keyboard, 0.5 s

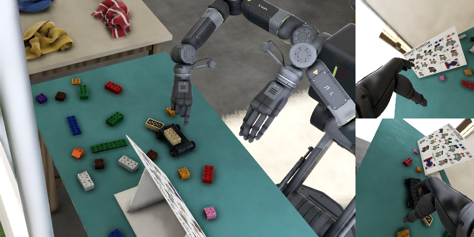R 129 1260 1341, 3 100 -1, 2 -1 -100, 63, tips 16 -8 124, 15 96 127, 6 44 74, -10 40 66, -22 39 60. L 296 943 986, 1 100 0, 72 0 69, 96, tips 15 12 123, 21 -106 124, 4 -106 125, -13 -107 122, -28 -104 102. Base. Camera 1341, 6 69 72, 100 -8 0

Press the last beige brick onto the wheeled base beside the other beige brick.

R> a71 f7 w2 k4 e16 l19 x29 thumb 0 16 0 index 0 -11 0
